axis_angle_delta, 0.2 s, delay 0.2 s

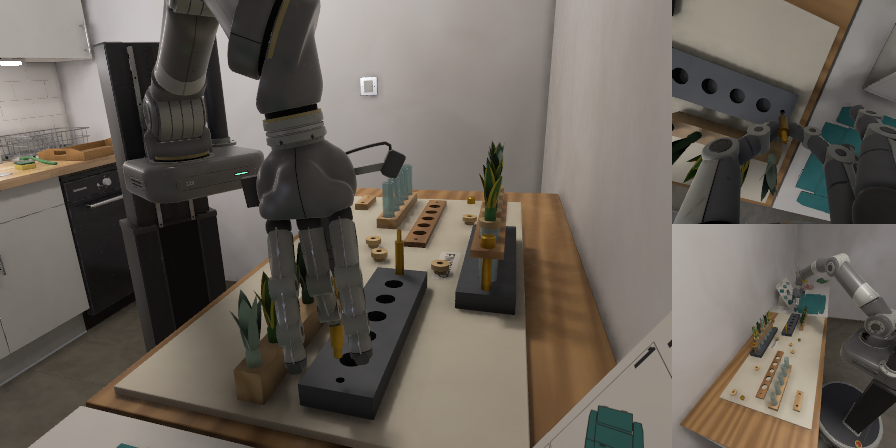R 775 -136 143, 12 8 -99, 74 -67 3, 8, tips 0 -18 175, 30 94 176, 0 14 178, -30 95 176. Camera 1143 -422 380, -74 60 -30, 64 77 -5

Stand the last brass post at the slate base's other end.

position: 0.2 -0.1 -1.5; rotation: -0.11 -0.29 -0.95 1.6; gripper: 0.0; thumb: 0.0 1.7 -0.8; index: 0.0 0.0 0.0; middle: 0.0 -2.8 -1.4; ring: 0.0 0.0 0.0
